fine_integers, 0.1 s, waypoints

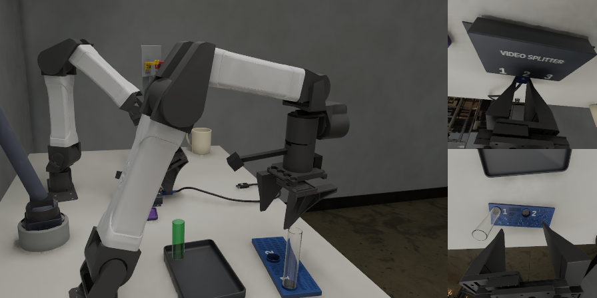R 395 -294 120, 2 3 -100, -1 100 3, 75. L 329 135 21, 48 -5 -88, 19 98 5, 20. Camera -11 -821 432, 46 84 -27, 88 -47 4
39502,-29448,12026,-147,31244,468,7500,32940,13450,2058,2675,26227,-17,1999

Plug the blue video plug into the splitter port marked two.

39505,-29441,12030,-150,31243,468,7500,32908,13454,2055,2734,26327,61,1097
